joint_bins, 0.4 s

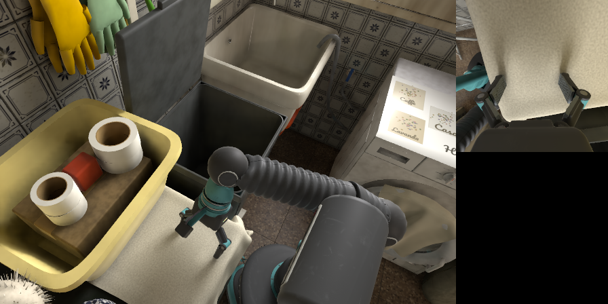R joints -67 -12 88 18 93 -57, 136 356 398, -21 28 -94, 81 59 0, 95. Torso joints 137. Camera -107 417 1066, 57 -24 -79, -29 -95 8

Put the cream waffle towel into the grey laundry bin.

128 129 127 129 129 128 204 128
